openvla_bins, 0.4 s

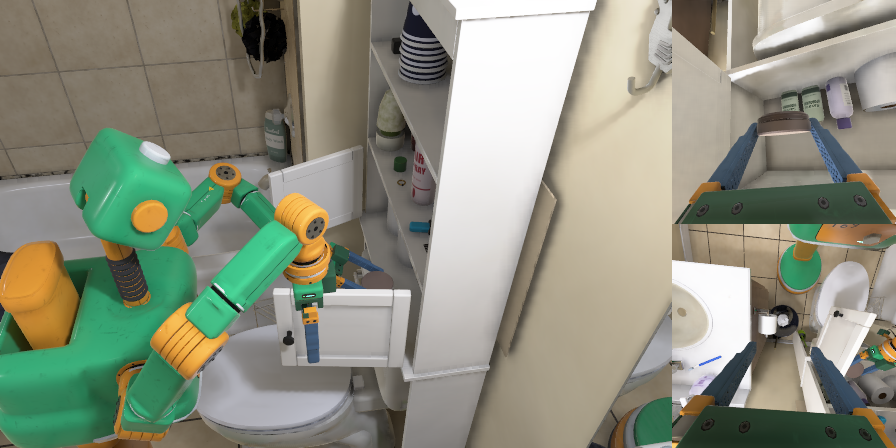R -40 165 847, 2 75 66, -14 -65 75, 80. L 93 137 1250, 86 44 27, 11 -66 74, 72. Camera 1819, -1 -76 -66

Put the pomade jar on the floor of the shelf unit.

128 149 146 128 128 128 255 129 149 146 128 128 128 199
